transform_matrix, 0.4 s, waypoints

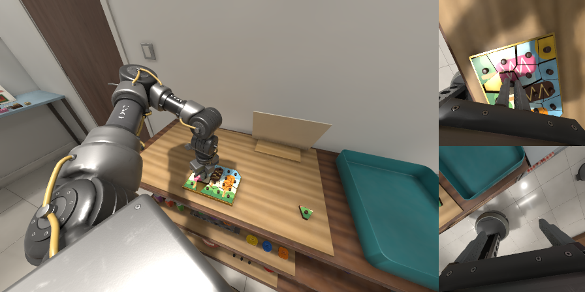R 421 -426 321, 0 0 -100, 0 -100 0, 110. L 386 376 52, 2 12 -99, 99 -16 0, 10. Base. Head 41 39. Camera 115 56 566, 59 50 -64, 65 -76 0
right matrix: 1.000 0.000 0.000 0.421 0.000 -1.000 0.000 -0.426 0.000 0.000 -1.000 0.321; gripper: 0.110
left matrix: 0.160 0.987 0.021 0.386 0.979 -0.162 0.121 0.376 0.123 0.001 -0.992 0.052; gripper: 0.010
base: 0.000 0.000 0.000
head: 0.709 0.689

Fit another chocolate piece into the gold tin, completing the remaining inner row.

left matrix: 0.161 0.987 0.022 0.388 0.979 -0.163 0.121 0.376 0.123 0.002 -0.992 0.045; gripper: 0.008
